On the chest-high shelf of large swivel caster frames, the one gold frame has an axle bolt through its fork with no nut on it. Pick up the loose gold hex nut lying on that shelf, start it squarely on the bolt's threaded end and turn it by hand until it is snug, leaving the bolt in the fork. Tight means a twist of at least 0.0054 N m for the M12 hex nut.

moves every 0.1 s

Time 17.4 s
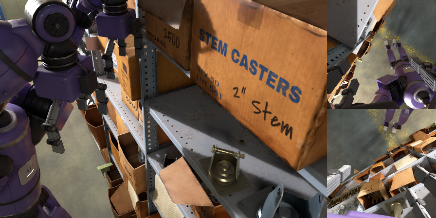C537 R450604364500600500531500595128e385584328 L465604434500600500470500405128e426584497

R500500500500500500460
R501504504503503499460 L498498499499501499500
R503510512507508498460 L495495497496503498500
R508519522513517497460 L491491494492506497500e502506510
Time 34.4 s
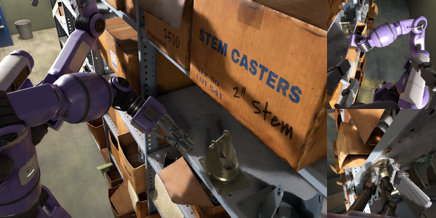C537 R511647397578553467559453565013e413589354 L424566451531561427427466441128e424605526

R500500501515508498500
R500500500525513497500
R501501500533518497500e502506486
R502501500537521497500
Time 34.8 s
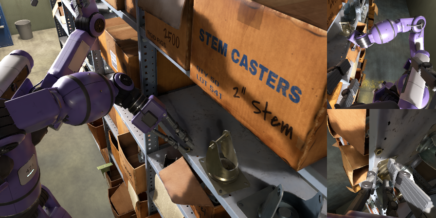C537 R512647398574562474567430525025e414591350 L424566451531561427427466441128e424605526

R502501501538523497500
R502502501537524498500e502507487
R502501501536525500500
R501500502536526501500
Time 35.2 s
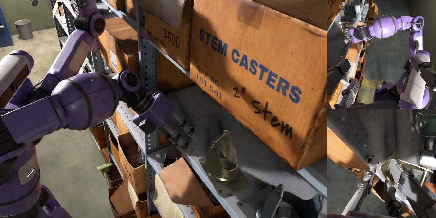C537 R512648398568571484564431466028e415594344 L424566451531561427427466441128e424605526

R501501501535527502500
R501500501534528503500
R502501501533529505500e502505494
R502500501532530506500
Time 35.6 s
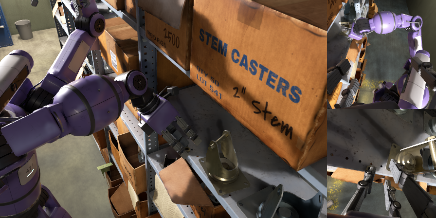C537 R513648399560580497539467414028e417597340 L424566451531561427427466441128e424605526

R501500501531531508500
R501500501530531509500
R501501501529531510500
R501501501528532511500
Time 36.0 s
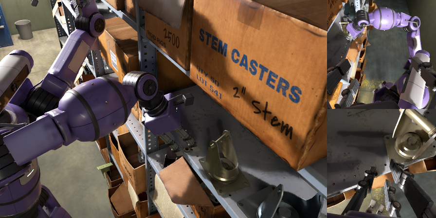C537 R513648399549587511487520403028e419600338 L424566451531561427427466441128e424605526

R501501501526533513500
R501500501525534514500e505502504
R501500501524534515500
R501500501522534516500
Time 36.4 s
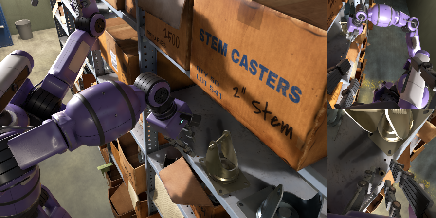C537 R514648400537590523435543437028e421602339 L424566451531561427427466441128e424605526

R502500501521534518500
R501501501520534519500
R501501501519534520500
R501500502517535521500
